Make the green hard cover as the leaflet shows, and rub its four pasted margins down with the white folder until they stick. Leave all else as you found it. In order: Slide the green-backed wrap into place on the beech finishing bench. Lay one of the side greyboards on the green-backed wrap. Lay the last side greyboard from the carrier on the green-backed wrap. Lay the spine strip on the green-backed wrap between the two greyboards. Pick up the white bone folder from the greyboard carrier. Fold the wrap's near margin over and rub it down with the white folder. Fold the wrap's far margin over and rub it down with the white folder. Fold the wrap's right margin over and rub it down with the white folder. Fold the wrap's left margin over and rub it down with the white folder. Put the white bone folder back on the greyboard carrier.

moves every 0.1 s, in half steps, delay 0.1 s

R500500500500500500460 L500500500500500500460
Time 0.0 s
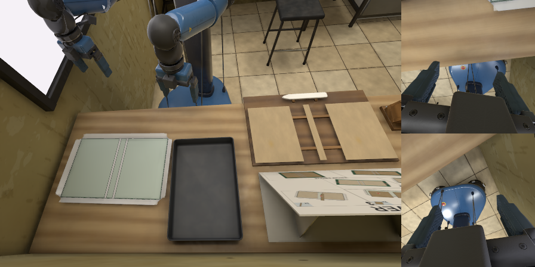C561 R397619383500600500405500531094e410586458 L473628357500600500405500531094e510586426

R508498478500496500460 L506490499496500501460
R519494444500492500460 L514476498490500500460
R527490422500490500460 L520470497486500500500
R530488414500488500460 L522468496486500500460
R531488411500486500460 L519466495486500498460
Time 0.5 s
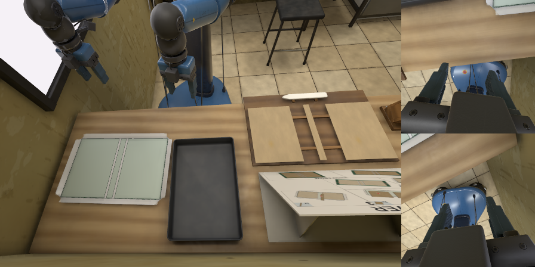C561 R402618368500600500403500524045e410583444 L477622356499600490405502531051e512587430

R532490413500488500460 L520466497484500499460
R530490414498488500469 L520466497484500501463
R530488414498486498500 L520466497484500501500
R532488413500486498500 L520466497486500498500
R532490413500488500500 L520466497486500498500
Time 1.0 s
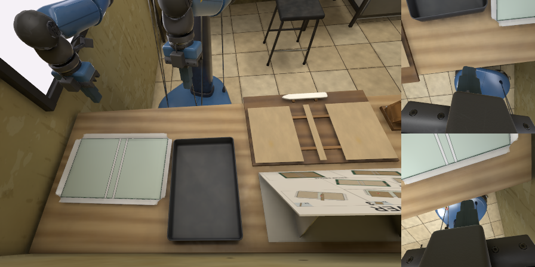C561 R410615346500600500401500513000e411575426 L482614356500597477405507531000e514587435

R529490412498488500500 L522466496484500501500
R529490412498488500500 L520466497484500501500
R529490418498488500500 L518468497486500498500
R524490429498490498500 L516472497487500498500
R516492453498492498500 L510480498492500499500
